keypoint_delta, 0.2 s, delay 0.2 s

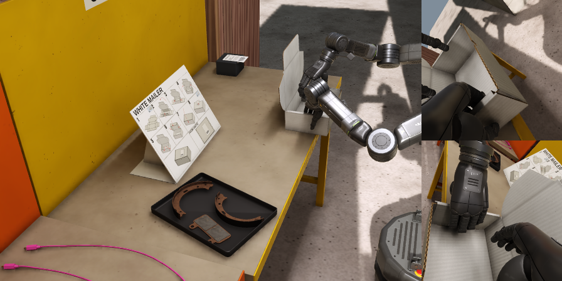R 389 894 1801, -3 100 0, -84 -2 -54, 92, tips 15 -7 124, 21 100 125, 4 100 125, -13 100 121, -27 98 105. L 358 974 1666, -21 98 1, -40 -8 -91, 4, tips 15 -45 122, 21 -64 124, 4 -64 123, -13 -63 120, -28 -66 109. Base. Camera 1810, -3 52 85, 100 5 0

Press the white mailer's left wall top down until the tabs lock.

R474514424473510478460483531t500500500i500500500m500499500r500500500l500502500 L500504500503500504500500496t507471484i500515495m501506498r500506498l500502500 B500500500
